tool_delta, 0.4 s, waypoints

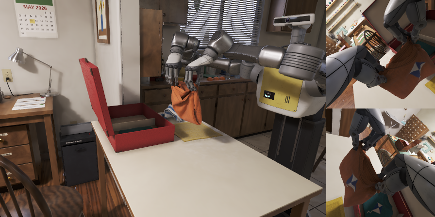R 63 200 1065, 0 100 0, -34 0 -94, 0, tips 17 42 134, 27 56 136, 4 53 136, -11 51 132. L 141 199 958, 0 100 0, 96 0 27, 2, tips 16 -37 135, 27 -54 136, 10 -56 138, -11 -51 131. Base. Camera 522, 1 30 95, 100 -3 0

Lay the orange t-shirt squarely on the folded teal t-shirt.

R500501500500500500500t504530485i492479490m501490494r500500500 L499500500500500500498t505463484i493518492m496514492r500500500 B543476457
